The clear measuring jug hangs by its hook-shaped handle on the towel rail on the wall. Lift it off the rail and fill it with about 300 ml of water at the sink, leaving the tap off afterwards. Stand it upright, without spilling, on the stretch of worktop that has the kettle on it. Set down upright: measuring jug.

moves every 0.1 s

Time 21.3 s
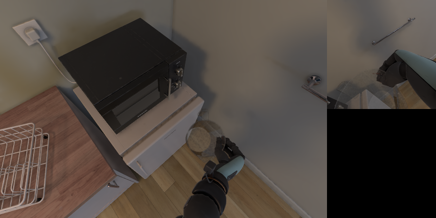C562 R548624286496547588600504502000t515541624i521552626m505553625r489550622l472549609e482651191 E526561

B440501548
B440501549
B444501546
B451501540
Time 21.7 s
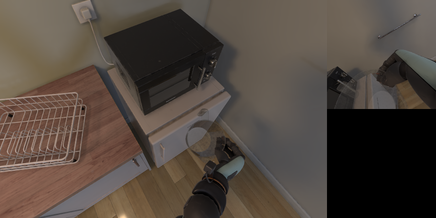C562 R548624286497547588600504502000t515541624i521552626m505553625r489550622l472549609e482651190 E526561

B462501531
B474501521
B488501511
B494502507
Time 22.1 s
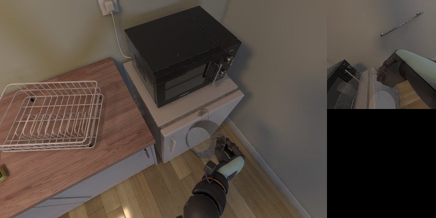C562 R548624286496547588600504502000t515541624i521552626m505553625r489550622l472549609e481651188 E526561

B487507512
B474513523
B462518535
B453521543
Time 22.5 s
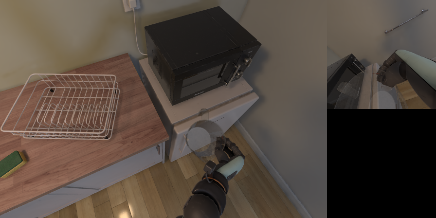C562 R548624286496547588600504502000t515541624i521552626m505553625r489550622l472549609e483651190 E526561

B447524548
B445525549
B447524548
B452521544
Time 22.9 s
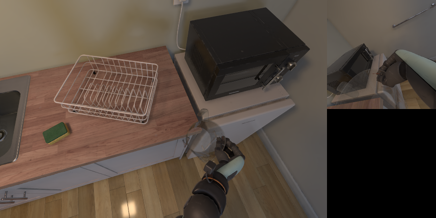C562 R548624286496547588600504502000t515541624i521552626m505553625r489550622l472549609e483651190 E526561

B460518537
B471514527
B483508516
B493504507
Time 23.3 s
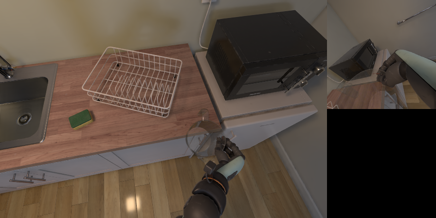C562 R548624286497547588600504502000t515541624i521552626m505553625r489550622l472549609e481651188 E526561

B495508508
B489518518
B479529530
B472538539
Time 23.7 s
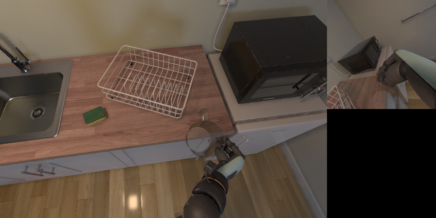C562 R548624286496547588600504502000t515541624i521552626m505553625r489550622l472549609e483651188 E526561

B467544545
B464548549
B464548549
B467544546
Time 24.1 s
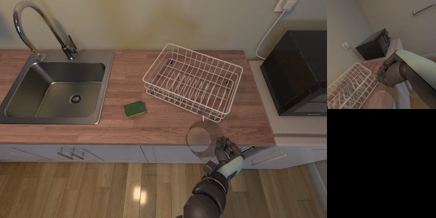C562 R548624286496547588600504502000t515541624i521552626m505553625r489550622l472549609e484651188 E526561

B471538540
B477531533
B485521522
B493510511
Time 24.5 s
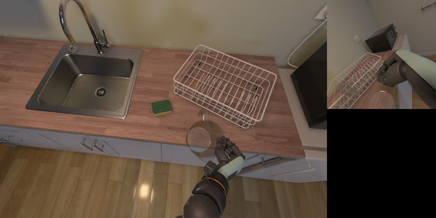C562 R548624286497547588600504502000t515541624i521552626m505553625r489550622l472549609e482651188 E526561

B500507506
B504514513
B506528525
B507542536
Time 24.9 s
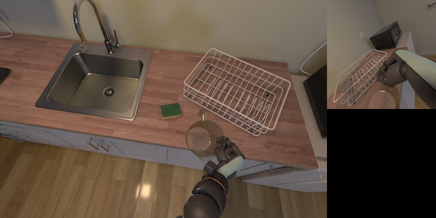C562 R548624286496547588600504502000t515541624i521552626m505553625r489550622l472549609e483651187 E526561

B509552543
B509558548
B509559551
B509557549
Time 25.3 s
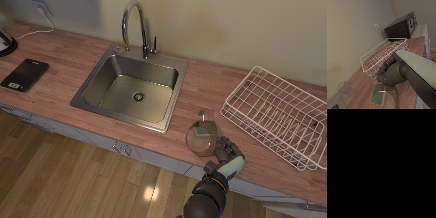C562 R548624286496547588600504502000t515541624i521552626m505553625r489550622l472549609e483651186 E526561

B509551544
B507542536
B505530526
B503516514
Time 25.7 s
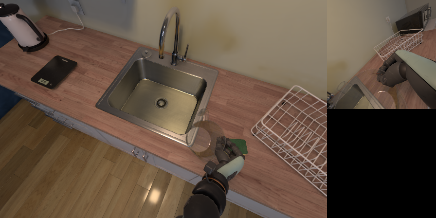C562 R548624286497547588600504502000t515541624i521552626m505553625r489550622l472549609e482651187 E526561

B504505505
B511503501
B524507501
B537513503
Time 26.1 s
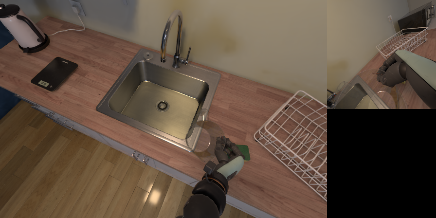C562 R548624286496547588600504502000t515541624i521552626m505553625r489550622l472549609e480651186 E526561

B546517504
B553520505
B556521505
B555521505
